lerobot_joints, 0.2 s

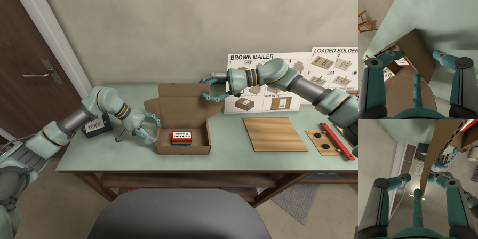R joints 73 46 -75 84 -56 58 17, 582 -97 1101, 13 93 -34, -96 21 20, 37, tips 0 -26 146, 23 15 147, -24 12 147. L joints 50 39 -52 99 -123 93 108, 490 117 926, 0 -56 -83, 1 83 -56, 72, tips 0 43 147, 37 -24 146, -37 -24 147. Torso joints 428. Base. Head 0 49. Camera 102 0 1461, 66 0 -75, 0 -100 0
{"right_j1.pos": 73.2, "right_j2.pos": 45.7, "right_j3.pos": -74.7, "right_j4.pos": 83.8, "right_j5.pos": -55.9, "right_j6.pos": 57.9, "right_j7.pos": 17.3, "right_grip.pos": 26, "right_thumb_x.pos": 0.0, "right_thumb_y.pos": -26.2, "right_thumb_z.pos": 146.4, "right_index_x.pos": 22.6, "right_index_y.pos": 15.0, "right_index_z.pos": 147.0, "right_middle_x.pos": -23.7, "right_middle_y.pos": 11.8, "right_middle_z.pos": 146.7, "left_j1.pos": 49.6, "left_j2.pos": 39.1, "left_j3.pos": -51.8, "left_j4.pos": 99.2, "left_j5.pos": -123.5, "left_j6.pos": 93.4, "left_j7.pos": 107.6, "left_grip.pos": 50, "left_thumb_x.pos": 0.0, "left_thumb_y.pos": 43.0, "left_thumb_z.pos": 146.6, "left_index_x.pos": 37.3, "left_index_y.pos": -24.4, "left_index_z.pos": 146.4, "left_middle_x.pos": -36.5, "left_middle_y.pos": -24.1, "left_middle_z.pos": 146.7, "t1.pos": 428.2, "forward.pos": 0.0, "left.pos": 0.0, "turn_left.pos": 0.0, "pan.pos": 0.1, "tilt.pos": 48.6}

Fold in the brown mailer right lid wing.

{"right_j1.pos": 71.5, "right_j2.pos": 47.4, "right_j3.pos": -72.8, "right_j4.pos": 88.2, "right_j5.pos": -58.3, "right_j6.pos": 54.0, "right_j7.pos": 9.3, "right_grip.pos": 25, "right_thumb_x.pos": 0.0, "right_thumb_y.pos": -26.1, "right_thumb_z.pos": 146.4, "right_index_x.pos": 22.5, "right_index_y.pos": 12.2, "right_index_z.pos": 146.7, "right_middle_x.pos": -22.4, "right_middle_y.pos": 13.2, "right_middle_z.pos": 146.6, "left_j1.pos": 49.5, "left_j2.pos": 38.7, "left_j3.pos": -52.8, "left_j4.pos": 98.7, "left_j5.pos": -124.6, "left_j6.pos": 93.4, "left_j7.pos": 107.9, "left_grip.pos": 47, "left_thumb_x.pos": 0.0, "left_thumb_y.pos": 42.4, "left_thumb_z.pos": 146.7, "left_index_x.pos": 37.5, "left_index_y.pos": -15.9, "left_index_z.pos": 147.2, "left_middle_x.pos": -38.4, "left_middle_y.pos": -15.4, "left_middle_z.pos": 146.5, "t1.pos": 427.8, "forward.pos": -0.1, "left.pos": 0.0, "turn_left.pos": 0.0, "pan.pos": 0.1, "tilt.pos": 48.6}
